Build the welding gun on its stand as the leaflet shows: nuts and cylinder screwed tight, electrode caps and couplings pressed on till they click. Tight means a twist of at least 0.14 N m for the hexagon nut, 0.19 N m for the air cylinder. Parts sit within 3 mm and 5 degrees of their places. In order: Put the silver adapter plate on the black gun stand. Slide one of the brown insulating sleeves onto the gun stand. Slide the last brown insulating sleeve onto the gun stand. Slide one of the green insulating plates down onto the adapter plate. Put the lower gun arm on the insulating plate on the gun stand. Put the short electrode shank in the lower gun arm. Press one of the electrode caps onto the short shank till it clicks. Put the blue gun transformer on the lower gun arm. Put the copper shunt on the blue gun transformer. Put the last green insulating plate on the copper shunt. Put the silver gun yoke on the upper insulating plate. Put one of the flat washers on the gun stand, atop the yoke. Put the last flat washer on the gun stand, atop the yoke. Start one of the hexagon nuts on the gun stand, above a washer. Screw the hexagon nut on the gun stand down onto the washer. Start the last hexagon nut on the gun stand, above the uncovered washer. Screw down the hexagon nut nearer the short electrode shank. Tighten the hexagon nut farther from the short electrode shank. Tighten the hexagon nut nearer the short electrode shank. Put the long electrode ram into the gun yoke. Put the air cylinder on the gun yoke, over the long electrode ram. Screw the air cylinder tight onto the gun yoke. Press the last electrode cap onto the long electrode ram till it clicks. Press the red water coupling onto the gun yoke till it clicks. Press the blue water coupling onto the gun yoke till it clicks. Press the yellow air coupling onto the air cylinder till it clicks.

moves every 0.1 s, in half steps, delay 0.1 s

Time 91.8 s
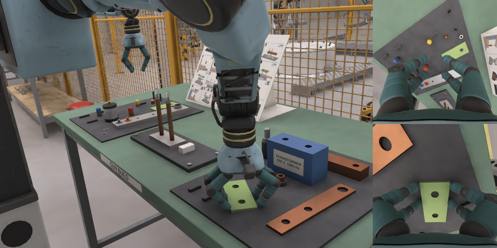C520 R523593396500600500400500494047t519468615i519532615m481532615r481468615e510490338 L451552583500600500600500509027t519522631i519478631m481478631r481522631e381486554

Rt500501501i500496500m500496500r500504500
R498504499t500504498i500493497m500493497r500506497
Ri500494497r500504498
Ri500494497r500505498
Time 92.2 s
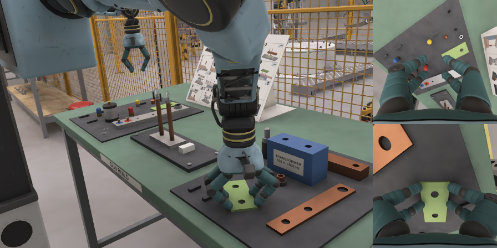C520 R523593396500600500400500494039t519472613i519528613m481528614r481473613e510490338 L451552583500600500600500509027t519522631i519478631m481478631r481522631e381486554

Rt500504499m500495498r500506498
Rt500504499i500494498m500494498r500507498
Ri500493497m500493497
Rt500505498i500492497m500492497r500508497
hold
Rt500506497i500490496m500491496r500510496
R500498497m500490496r500511496
R500490497t500507497i500489495m500489495r500512495
R500482497i500490496m500490496r500511496
R498472499t500506498i500491497m500491497r500509497
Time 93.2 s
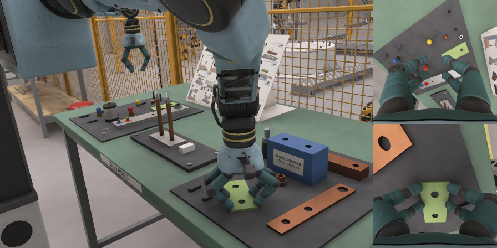C520 R523593396500600500400500494037t519473612i519527612m481527612r481473612e510489338 L452552583500600500600500509027t519522631i519478631m481478631r481522631e381486554

R498446503t500505498i500492497m500492497r500508497
R496416509500498500500i500493497m500493497r500507497
R488400528500494500500t500504499
R480398552500490500500t500503499i500494498m500494498r500506498
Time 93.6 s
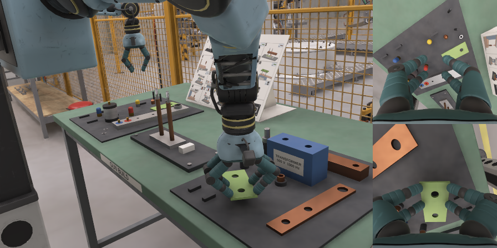C520 R523584397500600500400500494037t519473612i519527612m481527613r481473612e508485336 L452551583500600500600500509027t519522631i519478631m481478631r481522631e381486554

R477412589499484502500
R475426619499480502500
R467438636500476500500m500495498e573588576
R455442637500474500500
